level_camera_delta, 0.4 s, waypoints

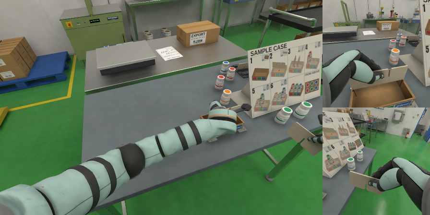R 413 399 260, -13 82 56, 97 0 23, 0, tips 14 34 104, 18 42 105, 3 44 105. L 231 476 455, 61 71 34, 45 4 -89, 0, tips 14 -34 104, 18 -42 105, 4 -44 105. Base. Head 20 36. Camera 571, -4 69 72, 100 5 0

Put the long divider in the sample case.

Rt505529484i496476485m500494497 L500510500t507470483i497524486m500510494 B500500500
